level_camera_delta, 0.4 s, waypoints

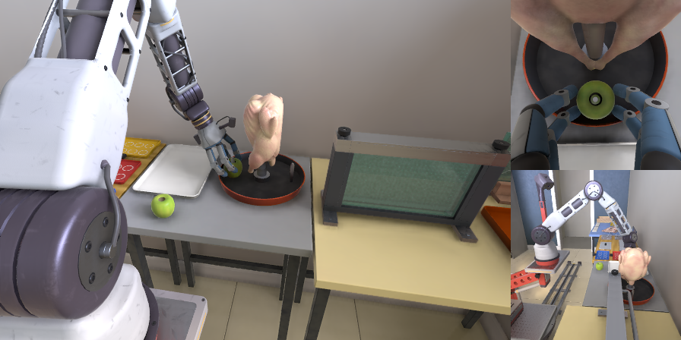R -63 476 756, 49 87 -7, -14 0 -99, 51, tips 19 -34 146, 18 33 147, -18 33 146, -18 -32 147. Base. Camera 520, 1 55 84, 100 -3 0

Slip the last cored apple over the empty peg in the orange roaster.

R496489500500500500505t500497500i500504500m500504500r500496500 B500500500
